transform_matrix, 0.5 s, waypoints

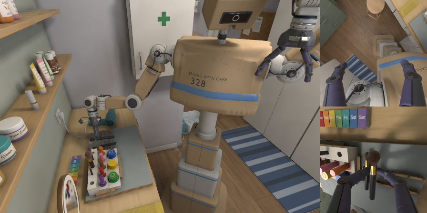R 245 -621 869, 24 18 -95, -73 -61 -30, 12, tips 0 -15 145, 0 13 146. L 169 226 1387, 0 0 -100, 0 -100 0, 126, tips 0 75 146, 0 -74 147. Base. Camera 844 52 1620, -78 -32 -54, -38 93 -1
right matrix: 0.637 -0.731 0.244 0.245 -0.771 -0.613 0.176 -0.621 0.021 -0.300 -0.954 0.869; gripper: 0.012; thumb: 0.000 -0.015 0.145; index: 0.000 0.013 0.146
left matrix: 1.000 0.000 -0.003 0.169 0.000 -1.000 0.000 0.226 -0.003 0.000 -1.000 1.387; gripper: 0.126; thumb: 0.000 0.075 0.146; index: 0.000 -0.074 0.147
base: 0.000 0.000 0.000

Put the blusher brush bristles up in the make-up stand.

right matrix: 0.552 -0.748 0.369 0.310 -0.626 -0.664 -0.409 -0.607 0.551 -0.005 -0.834 0.946; gripper: 0.000; thumb: 0.000 -0.003 0.140; index: 0.000 -0.005 0.137
left matrix: 1.000 0.000 -0.002 0.170 0.000 -1.000 -0.002 0.228 -0.002 0.002 -1.000 1.387
